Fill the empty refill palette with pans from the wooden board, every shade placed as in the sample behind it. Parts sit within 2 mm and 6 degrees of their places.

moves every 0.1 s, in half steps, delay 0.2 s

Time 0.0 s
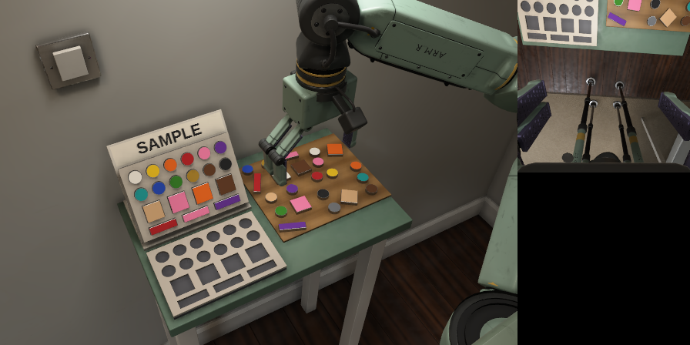C545 R521631387500600500586500552120e603607383

hold
B505500500
B519501500
B535502500
B545503500
B545503500
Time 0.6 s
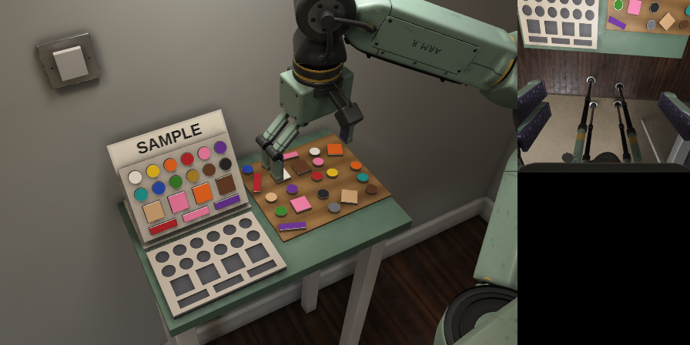C545 R517631393500600500586500552120e599607389

B533502500
B517501500
hold
hold
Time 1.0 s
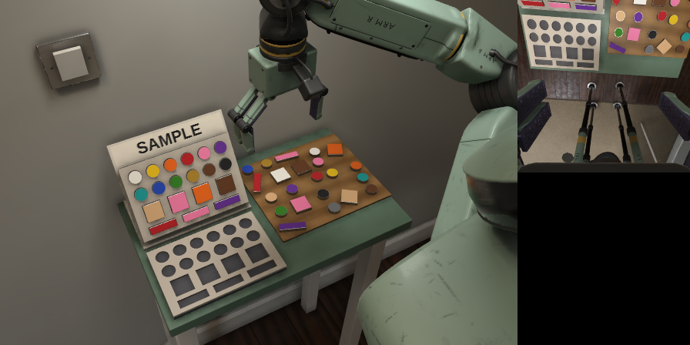C545 R508631406500600500586500552120e591607401

hold
hold
hold
hold
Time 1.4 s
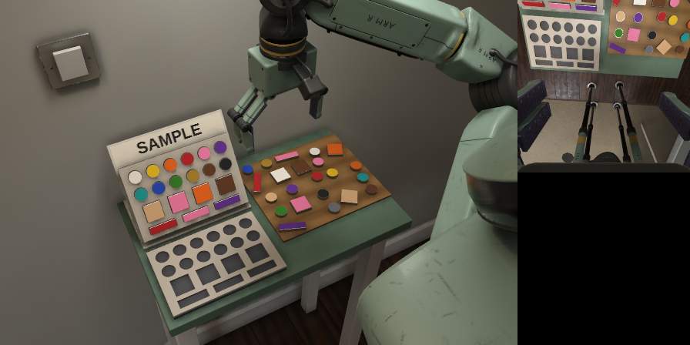C545 R509631404500600500586500552120e591607400

R503512499500504500460
R504528498500508500460
R507546495500514500460
R510560494500520500460
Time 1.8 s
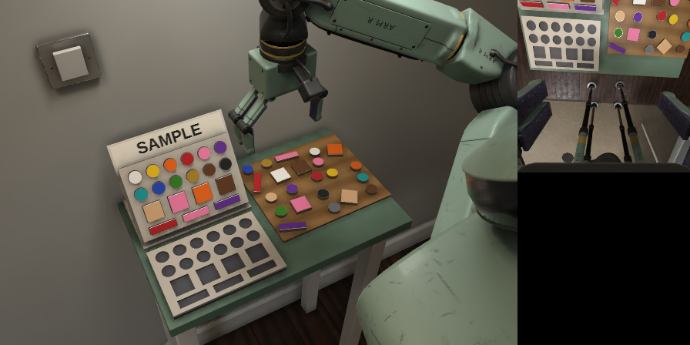C545 R509633404500600500587500550116e592607400

R514576492500526500460
R516582493500526500460e532534505
R516586493500528500460e529548514
R514584492499528502460
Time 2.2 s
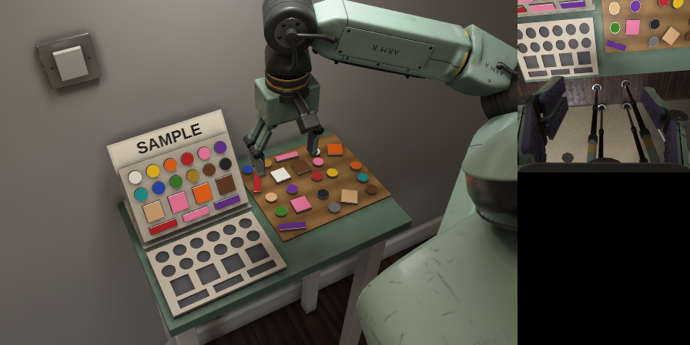C545 R512648403500600501594499534078e599613401

R514576492499524502465
R513562494500520500500
R507544495500514500500
R504528498500510500500
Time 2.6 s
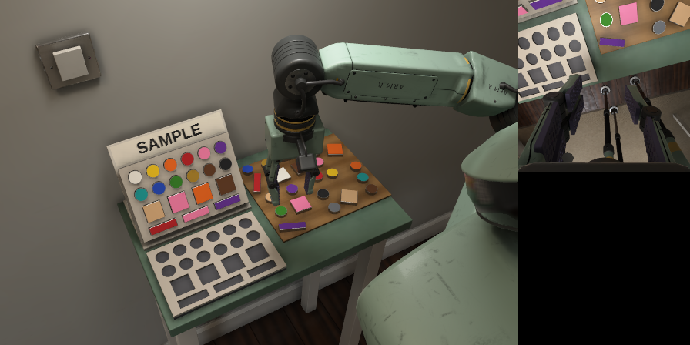C545 R515663401500600500598500519046e603619402

R504512498
hold
R500500500
hold
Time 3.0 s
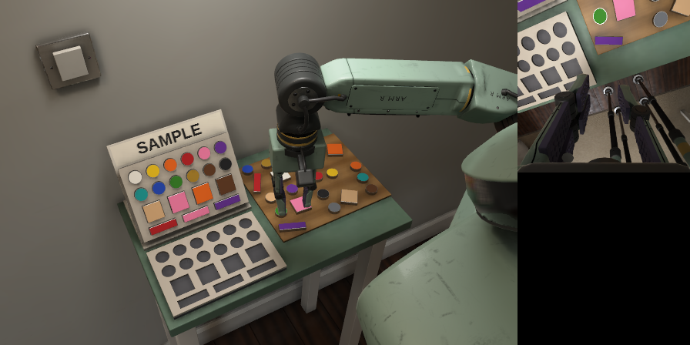C545 R516668401500600500599500513034e605621401

R501502503
R505510512
R513520526500498500500
R522534542
R531546559500496500500
R535558571500494500500e532544497
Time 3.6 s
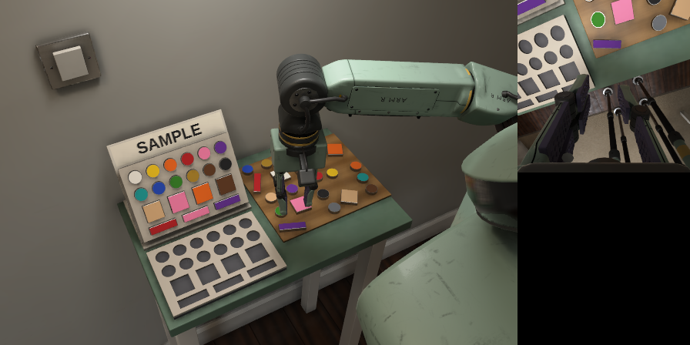C545 R517671404500600500599500514034e607624402

R540564578500492500500e530546496
R543566582500494500500
R541564581500494500500
R537558572503494499500
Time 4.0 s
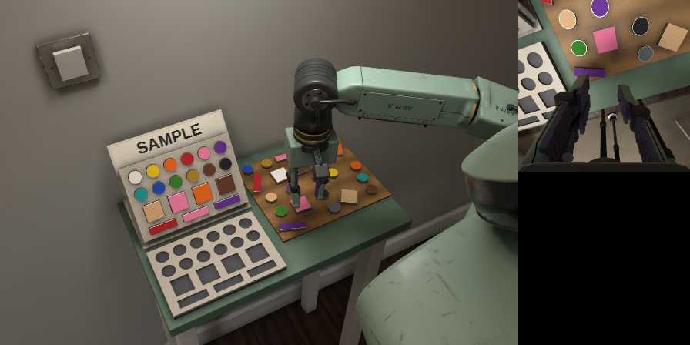C545 R525683420500600499598500518034e614635401

R531550562503494499500
R522532542
R515520527
R506510513
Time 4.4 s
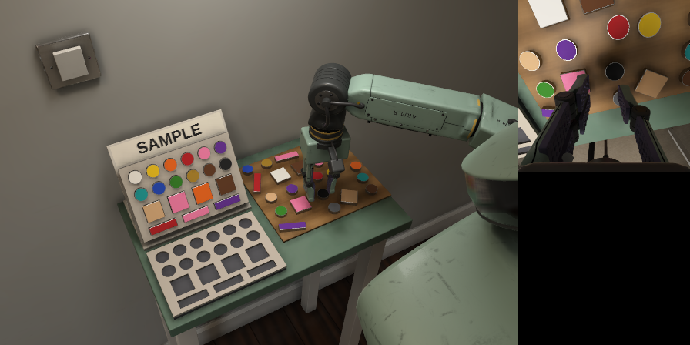C545 R532694432500600499598500521034e616641401

hold
hold
hold
hold
